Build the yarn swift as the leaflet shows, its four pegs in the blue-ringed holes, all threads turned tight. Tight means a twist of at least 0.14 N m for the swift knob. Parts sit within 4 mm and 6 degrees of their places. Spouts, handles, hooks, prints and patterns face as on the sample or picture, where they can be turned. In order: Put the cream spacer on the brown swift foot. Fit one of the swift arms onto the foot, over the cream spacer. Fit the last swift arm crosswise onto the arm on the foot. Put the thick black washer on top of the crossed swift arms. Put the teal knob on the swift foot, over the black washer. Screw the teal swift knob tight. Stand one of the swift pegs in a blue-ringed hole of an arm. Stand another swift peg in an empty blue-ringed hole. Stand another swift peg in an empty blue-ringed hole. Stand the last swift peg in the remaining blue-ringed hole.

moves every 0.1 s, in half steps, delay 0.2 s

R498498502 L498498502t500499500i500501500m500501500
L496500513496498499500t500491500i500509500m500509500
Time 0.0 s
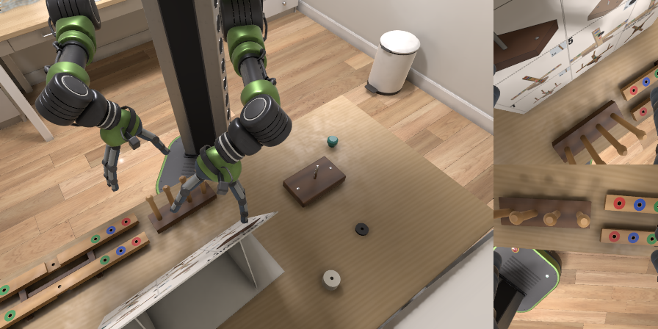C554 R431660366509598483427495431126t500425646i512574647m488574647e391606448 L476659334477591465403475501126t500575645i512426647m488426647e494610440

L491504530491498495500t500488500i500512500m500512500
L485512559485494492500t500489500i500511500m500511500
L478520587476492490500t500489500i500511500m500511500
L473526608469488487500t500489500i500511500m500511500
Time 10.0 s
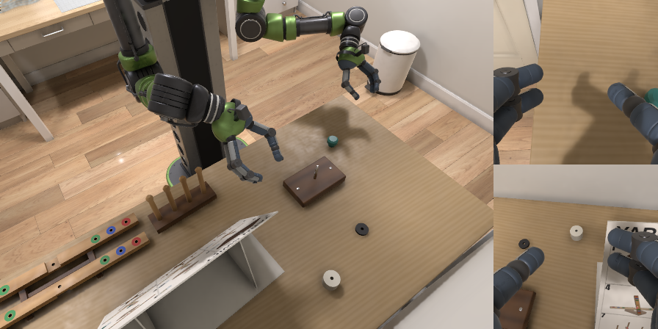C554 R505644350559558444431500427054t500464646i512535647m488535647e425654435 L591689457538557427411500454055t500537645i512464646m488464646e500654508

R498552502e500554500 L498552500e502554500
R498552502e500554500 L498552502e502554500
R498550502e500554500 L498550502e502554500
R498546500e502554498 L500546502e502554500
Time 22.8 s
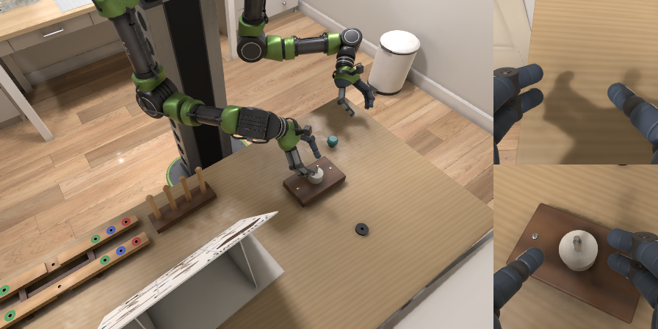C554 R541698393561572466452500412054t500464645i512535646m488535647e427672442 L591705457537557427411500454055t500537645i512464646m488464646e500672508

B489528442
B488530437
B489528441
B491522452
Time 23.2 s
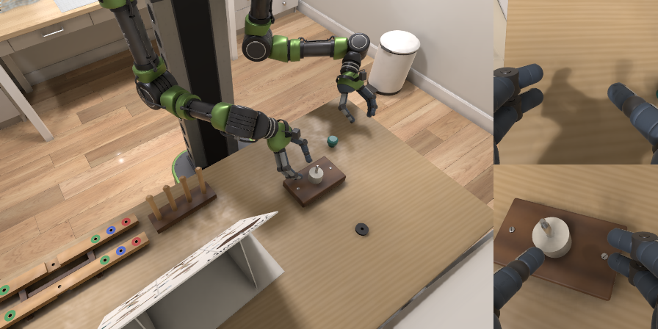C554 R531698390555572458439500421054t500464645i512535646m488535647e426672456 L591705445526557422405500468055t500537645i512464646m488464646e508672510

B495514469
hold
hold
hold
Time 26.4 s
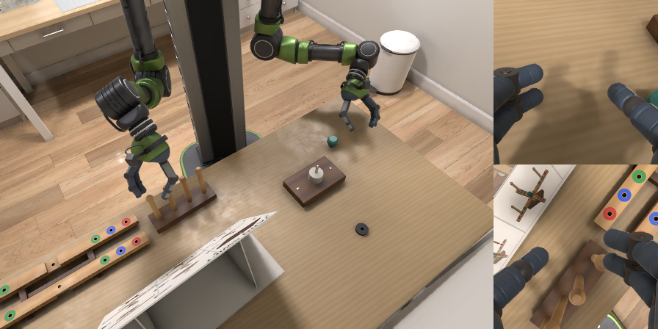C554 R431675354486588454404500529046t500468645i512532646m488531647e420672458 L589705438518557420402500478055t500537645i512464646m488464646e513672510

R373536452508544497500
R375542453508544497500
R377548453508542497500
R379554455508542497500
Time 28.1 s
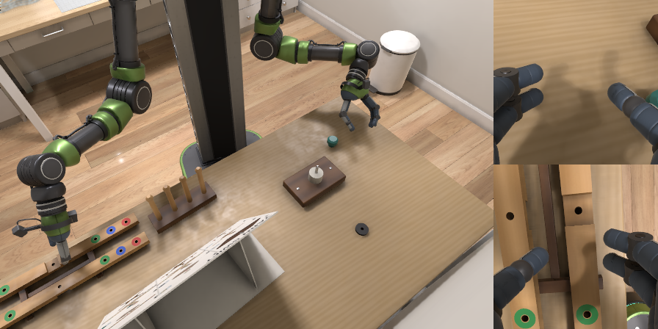C554 R373703333472594481444500583046t500468645i512532646m488531647e408666438 L589705438518557420403500478055t500537645i512464646m488464646e513672510

hold
R502498502
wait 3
R497514507
R493530509
R493544509
R495544507t500502500i500497500m500498500
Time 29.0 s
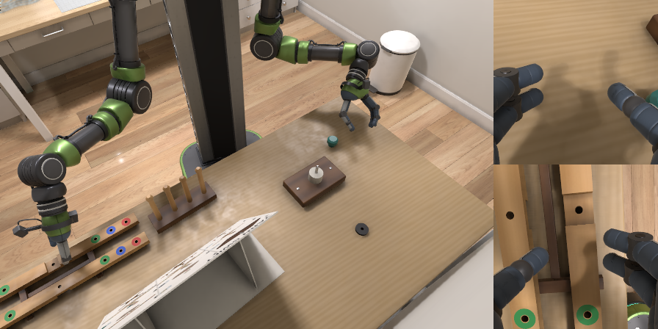C554 R373706334472594481444500583046t500468645i512532646m488531647e408666439 L589705438518557420403500478055t500537645i512464646m488464646e513672510

R497542505t500507499i500494499m500494499
R499536504t500502500i500498500m500498500
R498524502t500509498i500493499m500492499
R500510502t500498501i500501501m500501501
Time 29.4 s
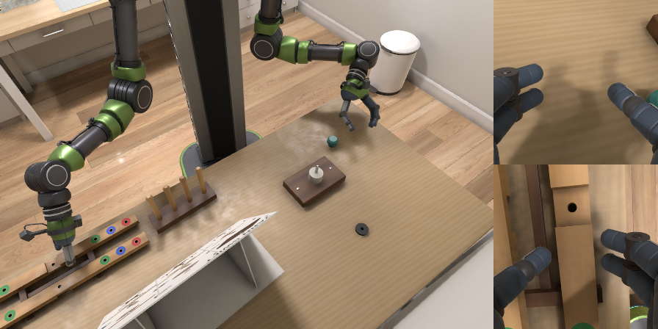C554 R372713334472594481444500583039t500472645i512528646m488527646e409667440 L589705438518557420403500478055t500537645i512464646m488464646e513672510

hold
Rt500497502i500498501m500497501
Rt500499500i500495500m500495500
Rm500494500
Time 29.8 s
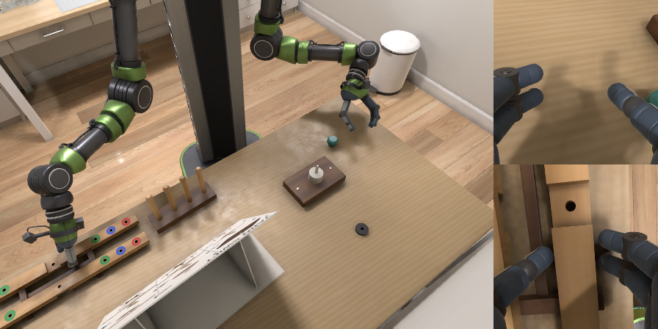C554 R372714334472594481444500583039t500471646i512527647m488527647e409667440 L589705438518557420403500478055t500537645i512464646m488464646e513672510

Ri500495500m500494500
Ri500495500m500497500
Ri500495500m500500499
Ri500495500
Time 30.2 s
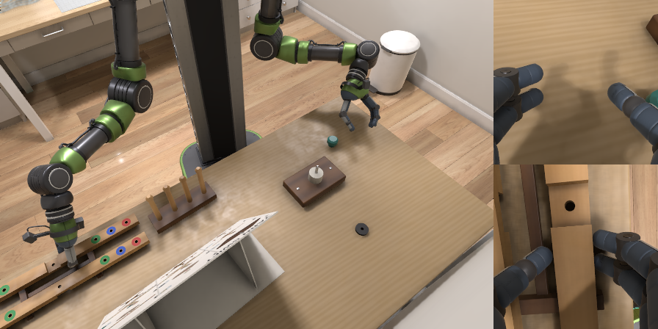C554 R372714335472594481444500583033t500471645i512521647m488520647e409667440 L589705438518557420403500478055t500537645i512464646m488464646e513672510

Rt500503500i500498499m500496499
Rt500514496i500490496m500487496
Rt500527490i500481492m500478492
Rt500533485i500474488m500475489
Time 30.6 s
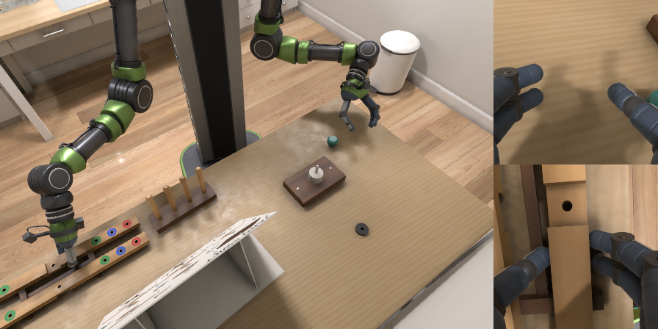C554 R372714334472594481444500583028t500473645i512518646m488518646e409667440 L589705438518557420403500478055t500537645i512464646m488464646e513672510

Rt500531485
Rt500531486i500474488m500474489
hold
hold
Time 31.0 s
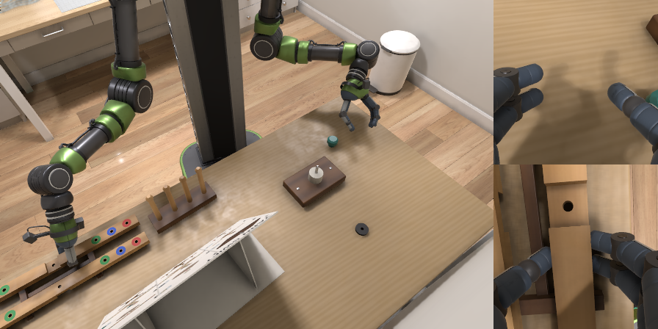C554 R372715334472594481444500583025t500475644i512518646m488517646e409667440 L589705438518557420403500478055t500537645i512464646m488464646e513672510

R500480502
R503460504
R516436510500496500500
R533424519500490500500
R560418535500484498500
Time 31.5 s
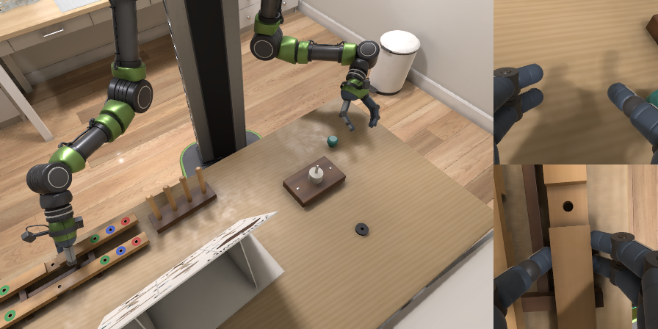C554 R372711335472594481444500583025t500475644i512518646m488517646e409667440 L589705438518557420403500478055t500537645i512464646m488464646e513672510

R582418545502478498500
R597420551502474498500
R606422552502472500500
R608422551500472500500t500530487m500473488
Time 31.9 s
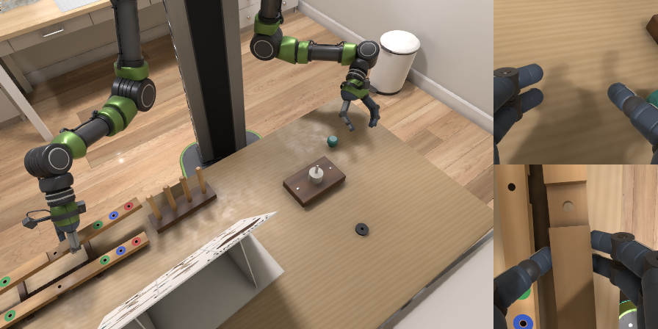C554 R382698340475594479436500577025t500475644i512518646m488517646e412669445 L589705438518557420403500478055t500537645i512464646m488464646e513672510

R609424549500472500500
R611424547500472500500
R613426545500472500500
R614426542498472500500
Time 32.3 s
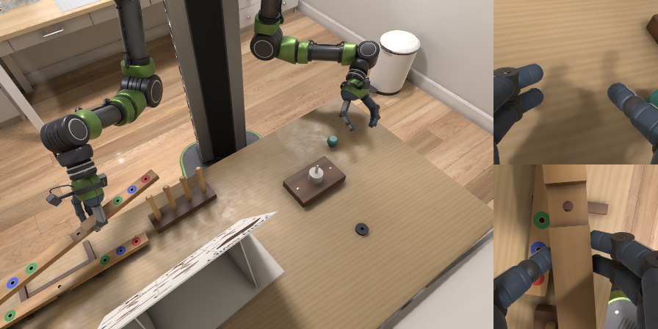C554 R401685347478594475425500566025t500475644i512518646m488517646e416670450 L589705438518557420403500478055t500537645i512464646m488464646e513672510

R614428542498472500500
R616428540498472500500
R618430538498472500500
R619430535496472501500
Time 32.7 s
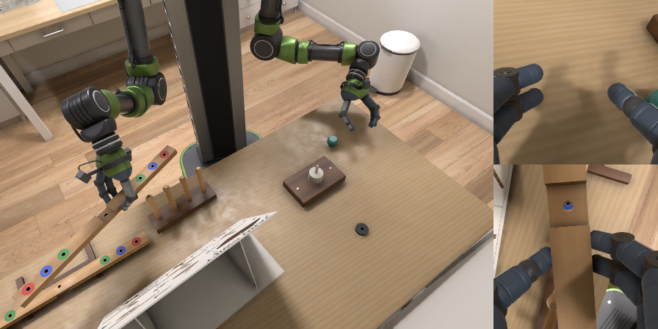C554 R420673354482594471415500553025t500475644i512518646m488517646e419670450 L589705438518557420403500478055t500537645i512464646m488464646e513672510

R619432535496474501500
R621434535494474501500
R621436533494476501500
R621438533494476501500
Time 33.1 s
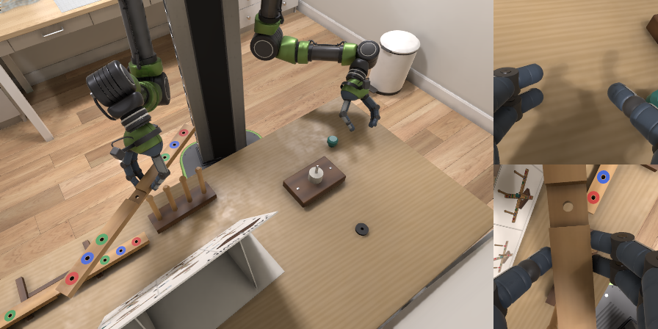C554 R440662359486593466408500539025t500475644i512518646m488517646e424669446 L589705438518557420403500478055t500537645i512464646m488464646e513672510

R621440533496476501500
R623442535494476501500
R625446534494478501500
R625450536494480501500
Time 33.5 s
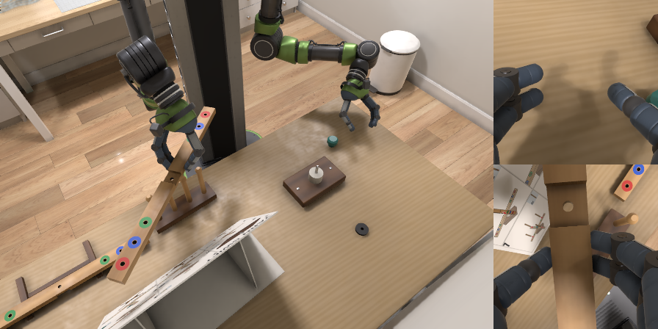C554 R461652364490592462403500526025t500475644i512518646m488517646e432667441 L589705438518557420403500478055t500537645i512464646m488464646e513672510

R627454536494482499500
R628460538494484499500
R628466542496484499500
R629474546496486499500m500473487
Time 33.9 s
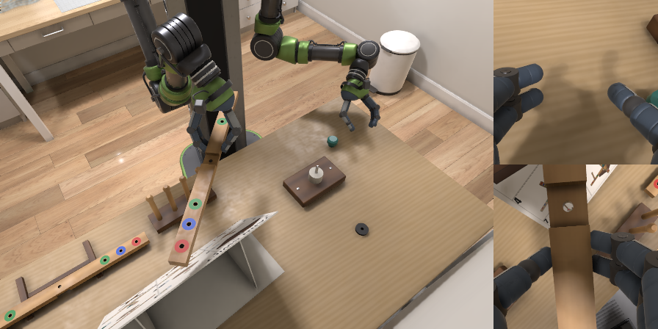C554 R482644369494590458401500514025t500475644i512518646m488517646e443663437 L589705438518557420403500478055t500537645i512464646m488464646e513672510

R627482548496488499500
R626496550496490499500
R624512555
R617532558
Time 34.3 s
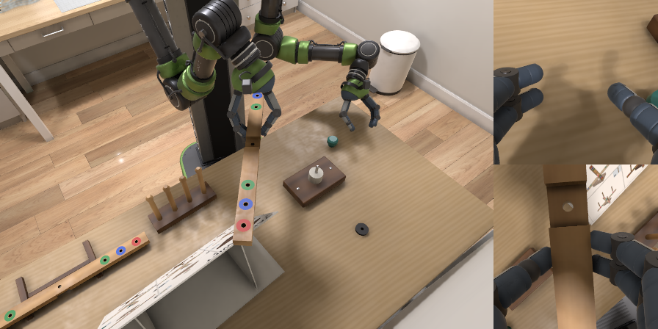C554 R505640376497589455400500507025t500475644i512518646m488517646e455660438 L589705438518557420403500478055t500537645i512464646m488464646e513672510

R607552562500500500500
R593572562502504500500
R581588560504506499500
R564604556506508497500
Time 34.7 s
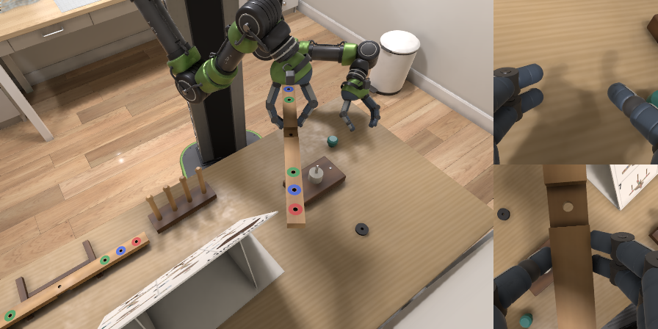C554 R525646385497589455400499505025t500475644i512518646m488517646e461660445 L589706438518557420403500478055t500537645i512464646m488464646e513672510

R547614553506510497500
R532622549506512497500
R524624547506512497500
R517624540506512497500
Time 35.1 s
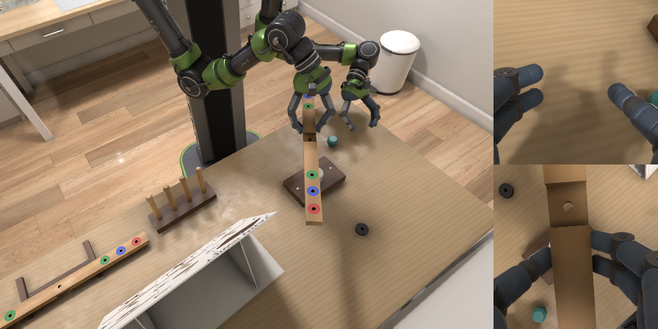C554 R535661394496591458400500509025t500475644i512518646m488517646e459662451 L589706438518557420403500478055t500537645i512464646m488464646e513672510

R508620535506510499500
R502598526504508499500
R499570518502506500500
R498538511502504498500
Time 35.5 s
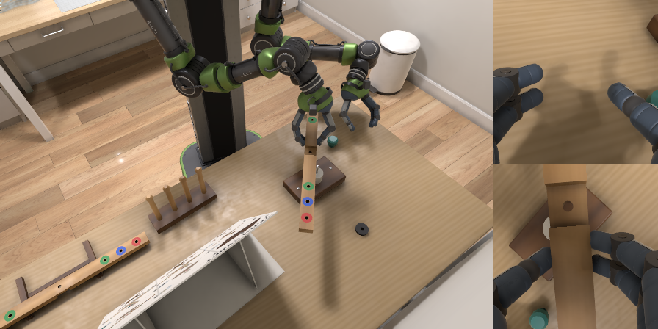C554 R539682401493592462401500517025t500475644i512518646m488517646e453666457 L589705438518557420403500478055t500537645i512464646m488464646e513672510

hold
Rt500529487m500472486
hold
R498498502
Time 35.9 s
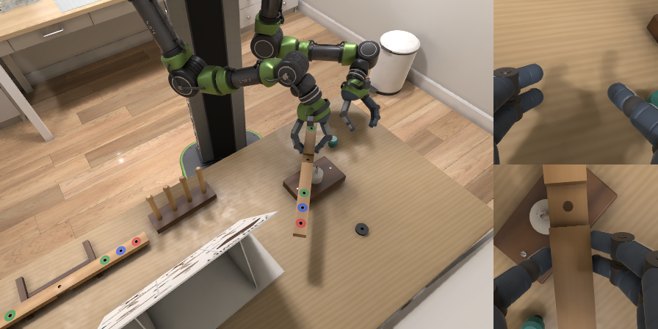C554 R539692403493593463402500520025t500475644i512518646m488517646e450667459 L589705438518557420403500478055t500537645i512464646m488464646e513672510

R498498502498500500500
hold
hold
hold
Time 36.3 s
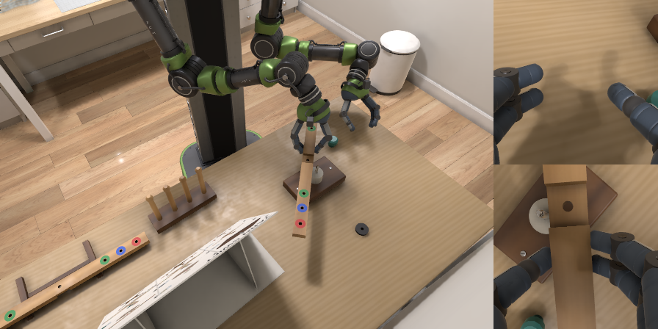C554 R539692403493593463402500520025t500475644i512518646m488517646e450667459 L589705438518557420403500478055t500537645i512464646m488464646e513672510

hold
hold
R494498501
hold
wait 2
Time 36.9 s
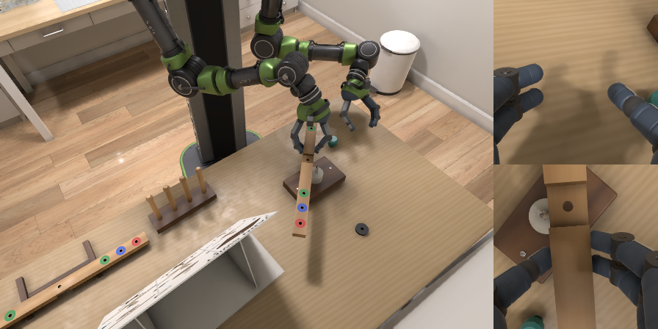C554 R539692403493593463402500520025t500475644i512518646m488517646e450667459 L589705438518557420403500478055t500537645i512464646m488464646e513672510

R498496500
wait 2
R516498497
R534500495502500500500
R543504493
R539510494504498499500
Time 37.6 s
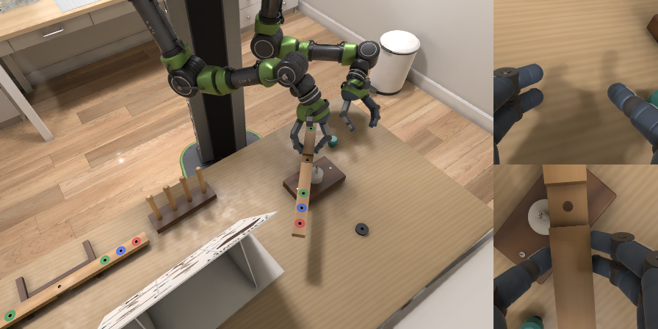C554 R539692403493593463402500520025t500475644i512518646m488517646e450667459 L589705438518557420403500478055t500537645i512464646m488464646e513672510

R524518496
R510522498
R500526500
R496526503
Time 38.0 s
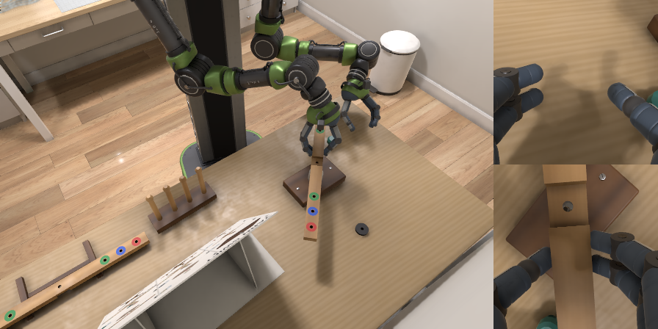C554 R546694401493593465402499519025t500475644i512518646m488517646e456664457 L590706438518557420403500478055t500537645i512464646m488464646e513672510

R498528502
R498526502
R498526500
R498522500t500522492i500480492m500478490
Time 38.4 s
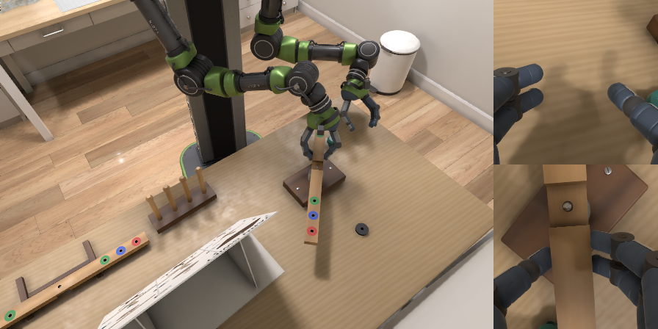C554 R547699401493593465402500519025t500475644i512518646m488517646e455665457 L589705438518557420403500478055t500537645i512464646m488464646e513672510

R496514501t500508498i500493498m500492498
Rt500499500i500501500m500501500
R498500502t500498500i500502500m500502500
Rt500498500i500503500m500503500
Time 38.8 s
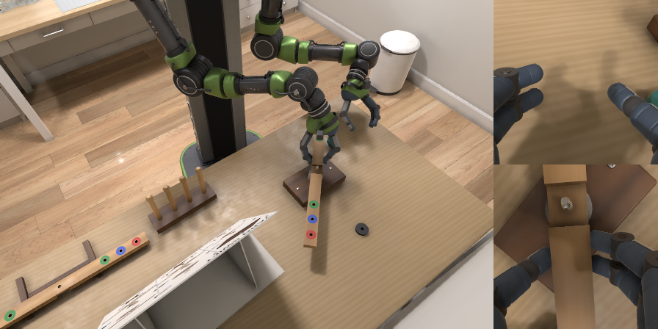C554 R546703401493593465402500519027t500474644i512518646m488517646e454665457 L589705438518557420403500478055t500537645i512464646m488464646e513672510

Rt500497500i500504500m500504500
Rt500493500i500511500m500512500
Rt500494501
Rt500498501
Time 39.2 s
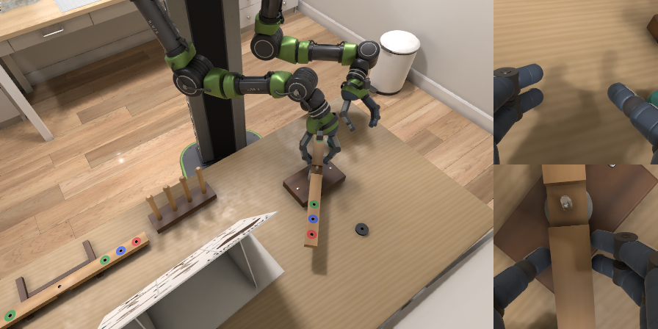C554 R547703401493593465402500519035t500470644i512522646m488522646e454665457 L589705438518557420403500478055t500537645i512464646m488464646e513672510

Rt500501501
hold
hold
hold
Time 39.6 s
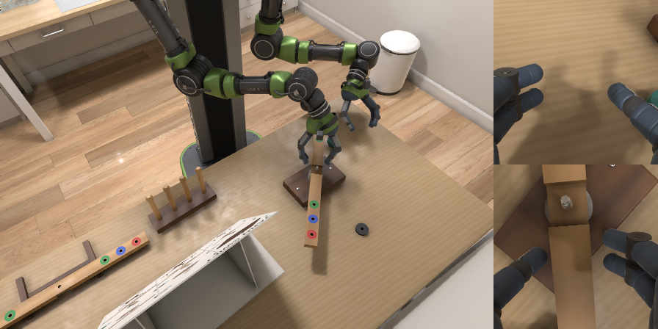C554 R547703401493593465402500519047t500467645i512531646m488532646e454665457 L589705438518557420403500478055t500537645i512464646m488464646e513672510

R498478500
R494458499
R483438493500502498500
R461432482498506500500
R432442467498510500500
R405454453498514500500
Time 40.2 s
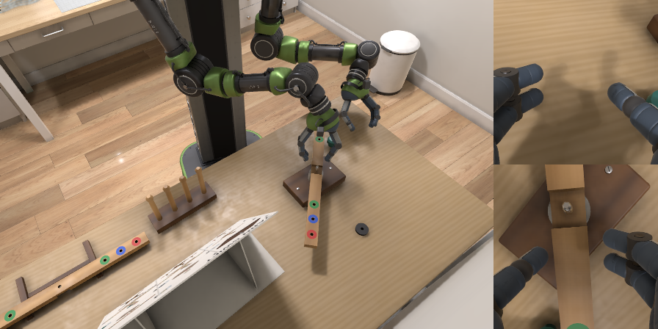C554 R545696401493593465402500519047t500467645i512531646m488532646e454665457 L589706438518557420403500478055t500537645i512464646m488464646e513672510

R387468443498516500500
R379474441498516500500
R379476441496516503500
R379476441496516503500
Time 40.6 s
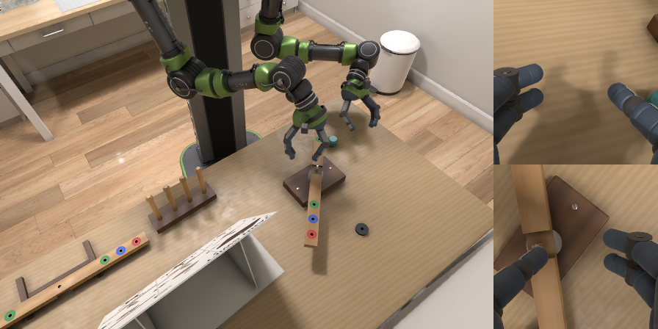C554 R530689393491593464404501527047t500467645i512531646m488532646e446668457 L589705438518557420402500478055t500537645i512464646m488464646e513672510

R381476440496516503500
R381478440498518502500
R381478440498518502500
R379480441496518503500
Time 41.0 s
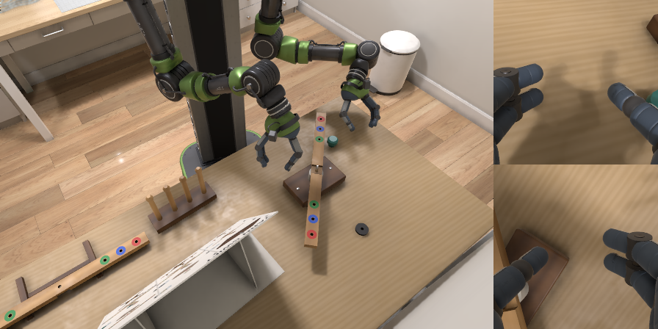C554 R510685383487592464406500535047t500467645i512531646m488532646e438670457 L589705438518557420402500478055t500537645i512464646m488464646e513672510

R379480441496516503500
R379482441496516503500
R381482440498516500500
R381484438498518500500
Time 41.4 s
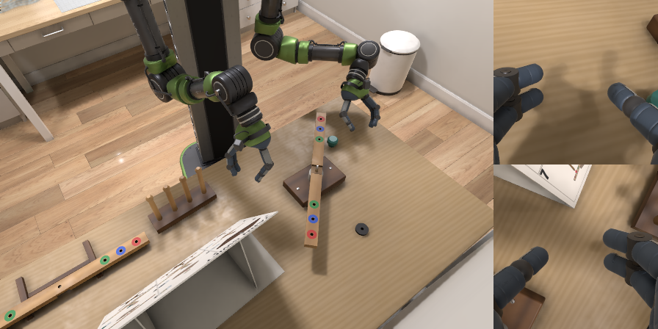C554 R490682373482592464410500544047t500467645i512531646m488532646e432671457 L589705438518557420402500478055t500537645i512464646m488464646e513672510

R381486438496518503500
R379488439496518503500
R379492441496516503500
R379494441498516502500
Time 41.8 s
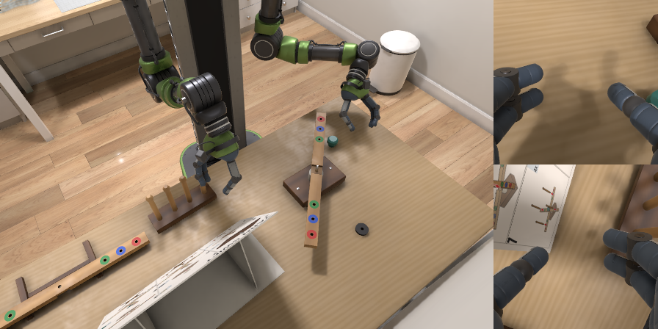C554 R469679363479591465415500553047t500467645i512531646m488532646e428671456 L589705438518557420402500478055t500537645i512464646m488464646e513672510

R379498441498516502500
R379500439496518503500
R381504440496518503500
R381508440496518503500
